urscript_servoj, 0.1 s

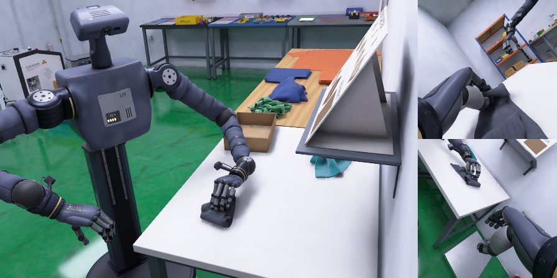R joints 69 80 -86 115 110 -36 -42, 452 -259 907, 9 15 -98, 49 85 17, 52, tips 15 13 125, 21 80 125, 4 80 125, -13 81 122, -27 83 109. L joints 16 48 -40 93 -32 39 74, 489 124 840, 30 -70 -64, -25 59 -77, 6, tips 13 -32 125, 21 -52 126, 4 -54 126, -13 -51 122, -28 -51 110. Torso joints 682. Base. Camera 1333 -475 1575, -74 52 -42, 60 79 -8
servoj([1.2087, 1.3978, -1.5021, 2.0117, 1.9123, -0.6291, -0.7311]) # right
rq_move(116) # right
set_thumb([0.015, 0.013, 0.125]) # right
set_index([0.021, 0.080, 0.125]) # right
set_middle([0.004, 0.080, 0.125]) # right
set_ring([-0.013, 0.081, 0.122]) # right
set_little([-0.027, 0.083, 0.109]) # right
servoj([0.2735, 0.8312, -0.6903, 1.6275, -0.5622, 0.6781, 1.2952]) # left
rq_move(239) # left
set_thumb([0.013, -0.032, 0.125]) # left
set_index([0.021, -0.052, 0.126]) # left
set_middle([0.004, -0.054, 0.126]) # left
set_ring([-0.013, -0.051, 0.122]) # left
set_little([-0.028, -0.051, 0.110]) # left
set_torso([0.682])
set_base([0.000, 0.000, 0.0000])

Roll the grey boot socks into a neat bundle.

set_index([0.021, 0.080, 0.126]) # right
rq_move(194) # left
set_thumb([0.015, -0.026, 0.124]) # left
set_index([0.021, -0.067, 0.126]) # left
set_middle([0.004, -0.066, 0.125]) # left
set_ring([-0.013, -0.067, 0.121]) # left
set_little([-0.028, -0.067, 0.110]) # left
set_base([0.000, 0.000, 0.0001])
